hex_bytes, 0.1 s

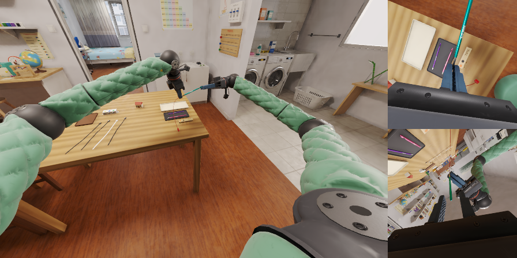R 59 280 772, -94 8 -34, 29 -35 -89, 30. L -82 308 714, 13 93 34, 46 25 -85, 3. Camera 487, 0 61 79, 100 0 0

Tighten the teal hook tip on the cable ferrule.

8338E473D800800800B967FF800800800800800FF6
